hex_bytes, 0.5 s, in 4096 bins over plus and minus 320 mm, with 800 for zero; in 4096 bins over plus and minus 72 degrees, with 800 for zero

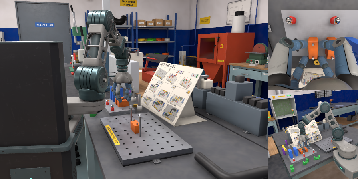R -68 331 1255, 0 100 0, 42 0 91, 50, tips 0 -34 158, 34 0 157, 0 34 157, -34 0 158. Base. Camera 401, 0 22 98, 100 1 0

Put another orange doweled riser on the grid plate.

8017FF888800800800D6D8008407E27998007CF8007987CF8698007CF800800800
